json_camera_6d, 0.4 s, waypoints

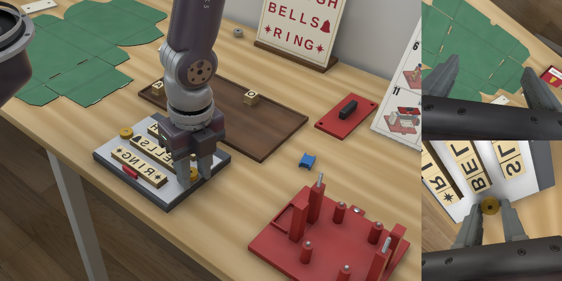R -29 57 784, 1 75 66, 82 -38 42, 30. L -500 -354 930, 1 75 66, -95 -19 23, 94. Base. Camera 1396, -1 -75 -66
{"right": {"position": [-0.029, 0.057, 0.784], "rotation": [-0.569, -0.539, 0.620, 0.822, -0.382, 0.423], "gripper": 0.030}, "left": {"position": [-0.500, -0.354, 0.930], "rotation": [-0.302, 0.630, -0.715, -0.953, -0.194, 0.232], "gripper": 0.094}, "base": [0.000, 0.000, 0.000]}

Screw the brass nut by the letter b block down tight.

{"right": {"position": [-0.025, 0.052, 0.789], "rotation": [-0.997, -0.047, 0.067, 0.081, -0.657, 0.749], "gripper": 0.030}, "left": {"position": [-0.499, -0.354, 0.929], "rotation": [-0.302, 0.631, -0.714, -0.953, -0.193, 0.233], "gripper": 0.094}, "base": [0.000, 0.000, 0.000]}
